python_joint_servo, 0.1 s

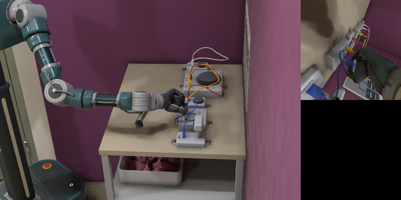R joints -22 44 56 66 102 -51 -150, 337 -750 883, 60 -70 -39, 72 68 -11, 3, tips 17 34 105, 18 60 109, 6 45 63, -10 43 56, -22 41 51. Torso joints 717. Base. Camera -859 -1866 1981, 56 63 -54, 72 -70 -6
arm.servo_j([-0.387, 0.762, 0.981, 1.157, 1.773, -0.898, -2.616])
arm.gripper.move(0.003)
arm.move_thumb(0.017, 0.034, 0.105)
arm.move_index(0.018, 0.060, 0.109)
arm.move_middle(0.006, 0.045, 0.063)
arm.move_ring(-0.010, 0.043, 0.056)
arm.move_little(-0.022, 0.041, 0.051)
torso.move(0.717)
base.move(0.000, 0.000, 0.000)

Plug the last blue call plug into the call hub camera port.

arm.servo_j([-0.389, 0.764, 0.978, 1.159, 1.770, -0.894, -2.610])
arm.gripper.move(0.000)
arm.move_thumb(0.020, 0.054, 0.093)
arm.move_index(0.023, 0.038, 0.093)
arm.move_middle(0.006, 0.046, 0.063)
arm.move_little(-0.021, 0.041, 0.051)
